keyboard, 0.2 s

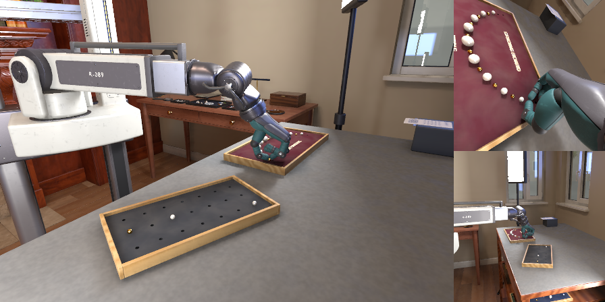R 106 271 654, -10 99 -1, 99 10 7, 0, tips 17 38 104, 19 54 103, 7 34 78, -8 30 71, -17 31 63. Camera 282, -1 34 94, 100 2 0

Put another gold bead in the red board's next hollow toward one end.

> d1 f1 thumb 0 -2 0 index 0 2 0 ring -1 0 1 little -1 0 1
